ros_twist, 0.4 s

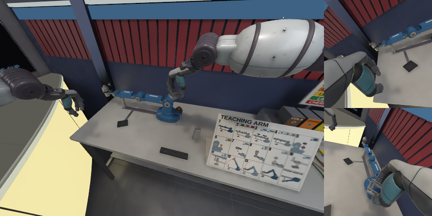R 692 -42 1180, -1 0 -100, 82 58 -1, 45, tips 21 25 153, 30 90 154, 5 90 155. L 620 501 1091, 0 -1 -100, -98 -18 0, 28, tips 21 -34 153, 30 -83 154, 5 -82 154. Base. Head 3 39. Camera 186 5 1483, 78 4 -63, 5 -100 0

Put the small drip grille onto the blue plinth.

right_twist: {linear: {x: 0.035, y: 0.233, z: -0.022}, angular: {x: -0.01, y: -0.01, z: -0.15}}
right_gripper: {position: 0.030}
right_thumb: {thumb_x: 0.000, thumb_y: 0.000, thumb_z: 0.000}
right_index: {index_x: 0.000, index_y: 0.000, index_z: 0.000}
right_middle: {middle_x: 0.000, middle_y: 0.000, middle_z: 0.000}
left_twist: {linear: {x: 0.000, y: 0.000, z: 0.000}, angular: {x: 0.00, y: 0.00, z: 0.00}}
left_gripper: {position: 0.028}
left_thumb: {thumb_x: 0.000, thumb_y: 0.000, thumb_z: 0.000}
left_index: {index_x: 0.000, index_y: 0.000, index_z: 0.000}
left_middle: {middle_x: 0.000, middle_y: 0.000, middle_z: 0.000}
cmd_vel: {linear: {x: 0.000, y: 0.000}, angular: {z: 0.000}}
head: {pan: 0.00, tilt: 0.00}
